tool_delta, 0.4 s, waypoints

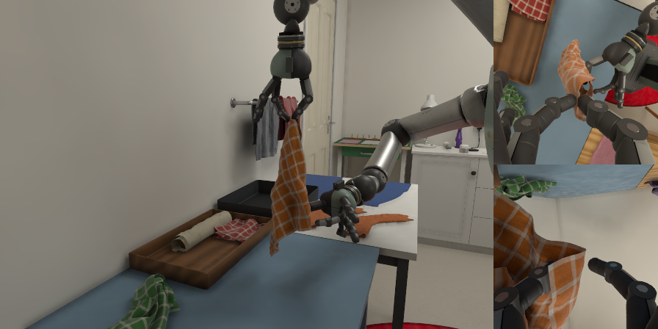R 152 277 759, -71 13 -69, 70 0 -71, 29, tips 0 -26 145, 23 102 129, 0 21 147, -23 102 129. L 103 39 816, 3 99 14, 98 0 -19, 0, tips 0 11 146, 23 -78 145, 0 -6 147, -23 -77 145. Camera 448, 0 19 98, 100 0 0

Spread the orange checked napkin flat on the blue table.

R500496501500500500487t500506500i500500500m500492500r500500500 L500500500t500488495i500500500m500518491r500500500
